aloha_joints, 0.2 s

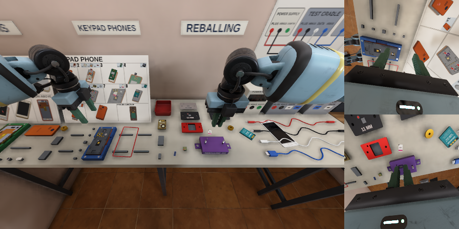R joints 132 39 -94 106 -81 91 -111, 493 -167 954, 1 -1 -100, -3 -100 1, 11. L joints 127 54 -89 93 -86 96 -51, 546 337 952, 1 -1 -100, 100 0 1, 61. Torso joints 368. Base. Head 0 44. Camera 210 0 1273, 72 0 -70, 0 -100 0
[2.211, 0.951, -1.556, 1.621, -1.495, 1.670, -0.893, 0.56, 2.304, 0.675, -1.647, 1.849, -1.408, 1.582, -1.945, 0.10, 0.368, 0.000, 0.000, 0.000, -0.002, 0.768]

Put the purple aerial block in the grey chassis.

[2.212, 0.952, -1.556, 1.621, -1.494, 1.671, -0.893, 0.56, 2.312, 0.561, -1.647, 1.860, -1.390, 1.554, -1.829, 0.07, 0.367, 0.000, 0.000, 0.000, -0.003, 0.768]
